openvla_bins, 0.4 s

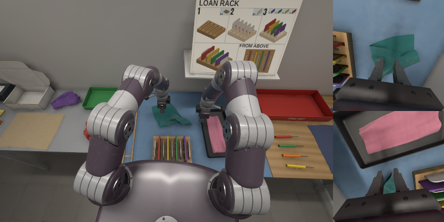R 211 41 891, 1 53 85, -8 84 -53, 30. L -25 -15 917, 0 54 84, 5 -84 54, 29. Base. Head 5 57. Camera 1676, 0 -54 -84

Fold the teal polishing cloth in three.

102 133 142 128 128 128 82 122 127 130 128 128 128 79 128 128 128 128 128
